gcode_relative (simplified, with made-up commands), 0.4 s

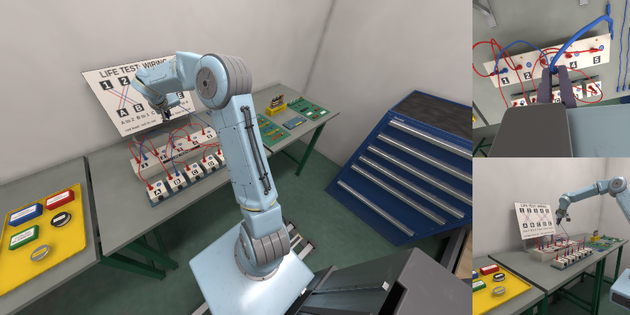R 676 26 1104, 43 -15 -89, -2 -99 15, 11. Base. Camera 3 137 1497, 54 -40 -74, -60 -80 0

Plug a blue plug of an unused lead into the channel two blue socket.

G91 G1 X-7.4 Y66.1 Z-51.2 A5.6 B-11.2 C1.2 S0.0
